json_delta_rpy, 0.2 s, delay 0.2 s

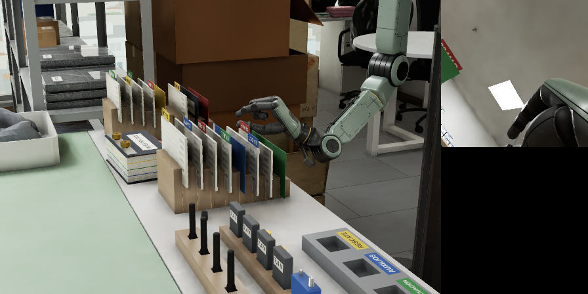R 495 277 121, 99 9 -9, 8 14 99, 2, tips 20 40 148, 22 71 150, 8 52 83, -14 48 77. Base. Camera 286 1945 583, 15 -94 -31, -99 -16 -1

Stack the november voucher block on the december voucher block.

{"arm": {"position": {"x": 12.3, "y": 24.3, "z": 19.6}, "rotation": {"roll": -2.5, "pitch": 4.4, "yaw": 6.3}, "middle": {"middle_x": 0.0, "middle_y": -0.2, "middle_z": 1.3}, "ring": {"ring_x": 0.0, "ring_y": -0.2, "ring_z": 1.2}}}
